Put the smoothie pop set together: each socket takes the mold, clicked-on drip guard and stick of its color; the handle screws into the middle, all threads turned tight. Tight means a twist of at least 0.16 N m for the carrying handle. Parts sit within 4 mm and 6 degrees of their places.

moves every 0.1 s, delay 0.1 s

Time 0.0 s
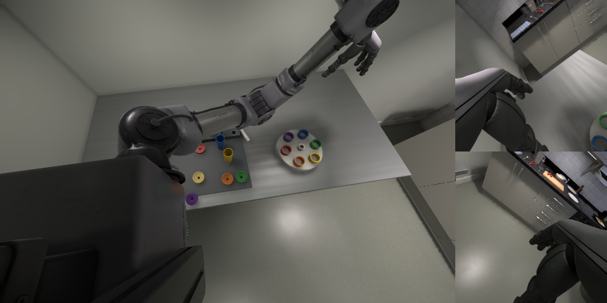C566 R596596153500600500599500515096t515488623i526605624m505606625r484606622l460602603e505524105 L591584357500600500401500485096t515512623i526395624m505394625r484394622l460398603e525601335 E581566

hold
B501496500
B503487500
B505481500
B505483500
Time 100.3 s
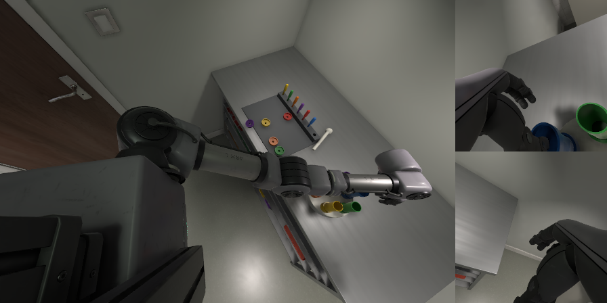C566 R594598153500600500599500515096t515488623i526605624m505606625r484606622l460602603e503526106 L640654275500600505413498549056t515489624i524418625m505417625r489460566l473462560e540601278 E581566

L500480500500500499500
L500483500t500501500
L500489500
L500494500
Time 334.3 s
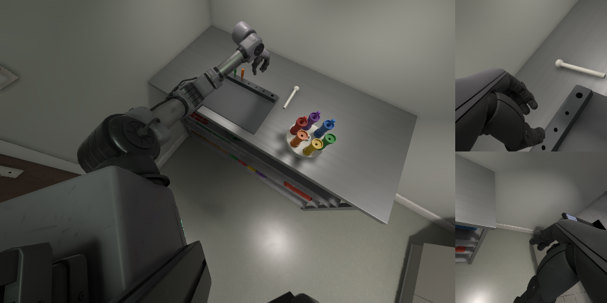C569 R613598167500600500594500535096t515488623i526605624m505606625r484606622l460602603e533526102 L541648415500600499417500445030t515475624i522431625m505430625r489460566l473462559e466613343 E569569

L467507533501496500500
L476508524
L486508515500498500500
L494507506
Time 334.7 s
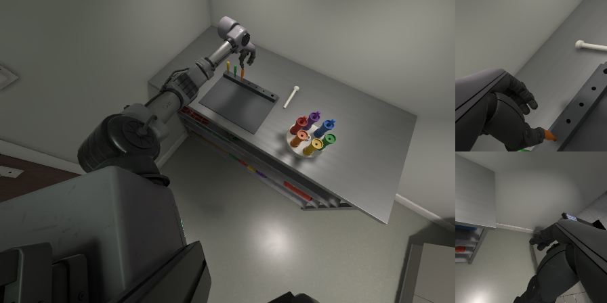C569 R613598168500600500594500535096t515488623i526605624m505606625r484606622l460602603e533526102 L529652428500600499420500441030t515475624i522431625m505430625r489460566l473462559e465609346 E569569

hold
hold
hold
hold
hold
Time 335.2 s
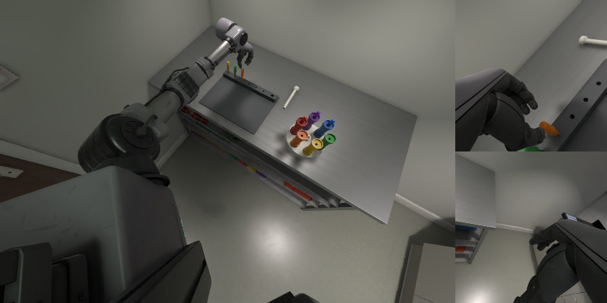C569 R613598167500600500594500535096t515488623i526605624m505606625r484606622l460602603e533526102 L528653428500600500420500440030t515475624i522431625m505430625r489460566l473462559e465609346 E569569

L500506500
L500513500501500501500
L501518499
L501519499t500499500i500501500m500501500
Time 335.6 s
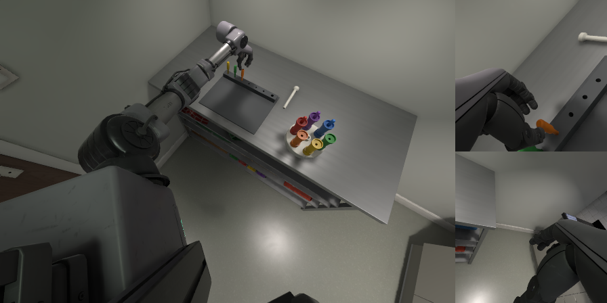C569 R613598167500600500594500535096t515488623i526605624m505606625r484606622l460602603e533526102 L528658428499600500420500440030t515475624i522431625m505430625r489460566l473462559e467610345 E569569

L500516500t500495500i500504500m500504500
L500512500
L500506500i500504500m500504500
Lt500496500i500504500m500504500
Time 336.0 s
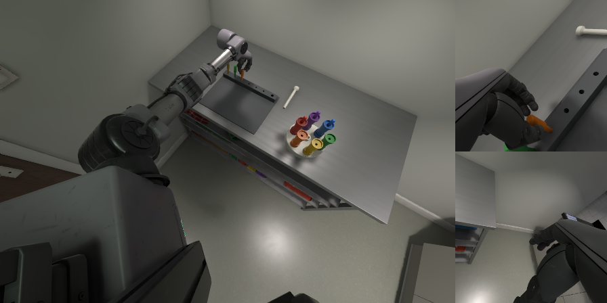C569 R613598167500600500594500535096t515488623i526605624m505606625r484606622l460602603e533526102 L528663428499600500420500440021t515471624i522435625m505434625r489460566l473462559e468612344 E569569

Li500504500m500504500
Lt500497500i500504500m500504500
Lt500496500i500504500m500504500
Li500505500m500504500
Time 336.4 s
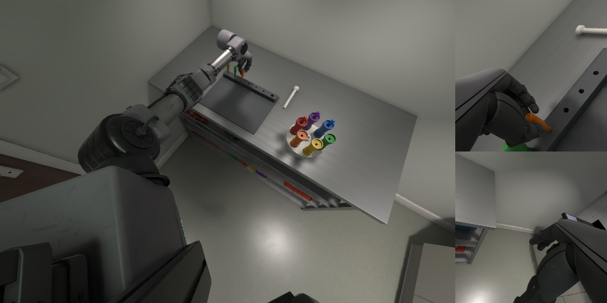C569 R613598167500600500594500535096t515488623i526605624m505606625r484606622l460602603e533526102 L528663428499600500420500440013t515467624i522440625m505439625r489460566l473462559e468612344 E569569

Lt500496500i500505500m500505500
Lt500501500i500505500m500499500
Lt500497499i500501499m500501499
Lt501489497i500503499m500504498r500500498l500500499
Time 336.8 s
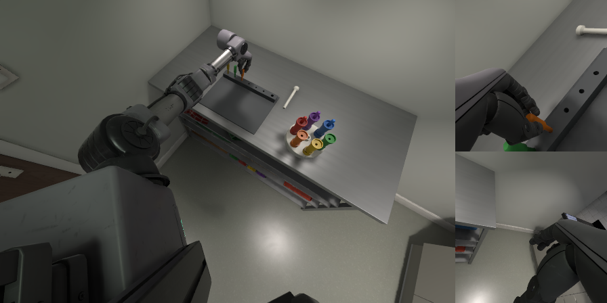C569 R613598167500600500594500535096t515488623i526605624m505606625r484606622l460602603e533526102 L528663428499600500420500440011t515468625i521443626m505440625r489460566l473462559e468612344 E569569

L500499500t501488496i500503498m500505498r500500497l500500497
L500490500t501488496i500505498m500506498
L500479500i500506498r500500497
L502465497500501500500r500500497l500500498
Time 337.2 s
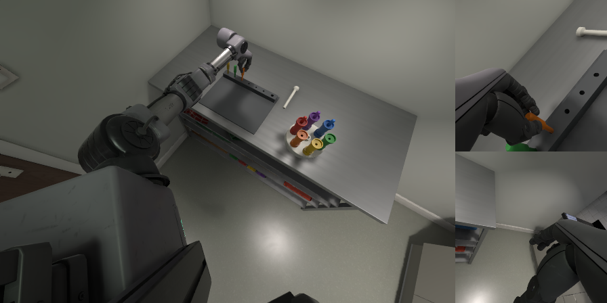C569 R613598167500600500594500535096t515488623i526605624m505606625r484606622l460602603e533526102 L528660428499600501420500440008t516465624i521443625m505441625r489460563l473462557e468611344 E569569

L506458490500502500500l500500498
L515466475500504500500t500489497m500507497r500500497l500500498
L523480460499506500500t501487496i499507498l500499498
L527488453499507500500t501485495i499508497m500508496r500499497l500499498
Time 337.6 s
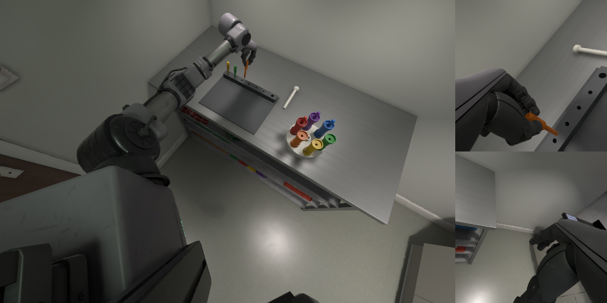C569 R612593175500600500593500536096t515488623i526605624m505606625r484606622l460602603e533521109 L531640424499600501417500444007t515465624i521443625m505441625r489460559l473462554e458606351 E569569

L528489453499507500500t501484495m500509496l500499498
L528490453499508500500r500499498l500499498
L528490453499509499500r500499498
L527490453500509499500
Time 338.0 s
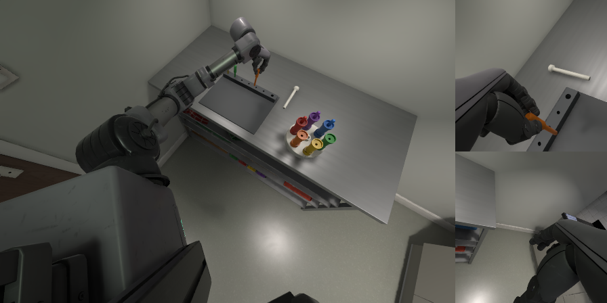C569 R613598167500600500594500535096t515488623i526605624m505606625r484606622l460602603e533526102 L546640397500600501411500455007t515464624i521444625m505441625r488458557l472460552e461617342 E569569

L528490453500509500500
L529490453499509500500
L528490453499509500500
L527490453500509500500
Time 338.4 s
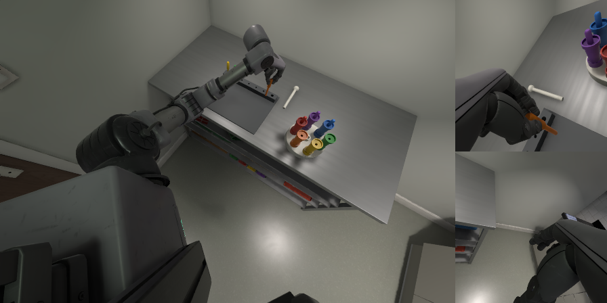C569 R613598167500600500594500535096t515488623i526605624m505606625r484606622l460602603e533525102 L557635377500600501406500467007t515464624i521444625m505441625r488458556l472460551e471624334 E569569

L528489453500509500500
L528489454499509500500
L528489454499509500500
L528490452500509500500
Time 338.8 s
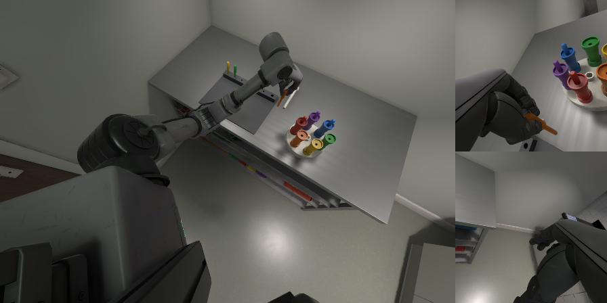C569 R613598167500600500594500535096t515488623i526605624m505606625r484606622l460602603e533525102 L569631356501600501402501480007t515464624i521444625m505441625r488458556l472460551e487630321 E569569

L528490452500509500500
L528490453500508500500
L528490454500508500500
L526495455500507500500
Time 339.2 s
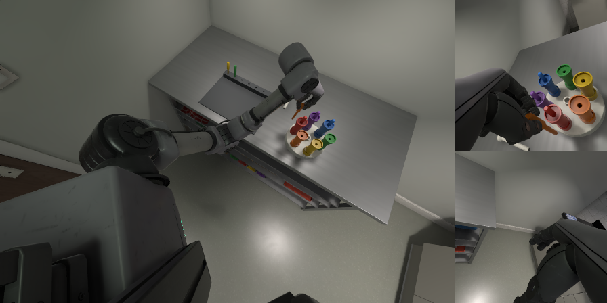C569 R613598167500600500594500535096t515488623i526605624m505606625r484606622l460602603e533525102 L581626335501600501400501492007t515464624i521444625m505441625r488458556l472460551e505631303 E569569

L524501459500506500500
L516509473
L508514488500502500500
L502511496
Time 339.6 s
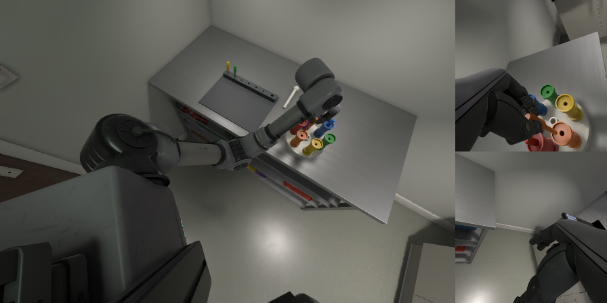C569 R613598167500600500594500535096t515488623i526605624m505606625r484606622l460602603e533526102 L588629322501600501400501498007t515464624i521444625m505441625r488458556l472460551e510631290 E569569

hold
L500500500
hold
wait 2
L500503500500500499500
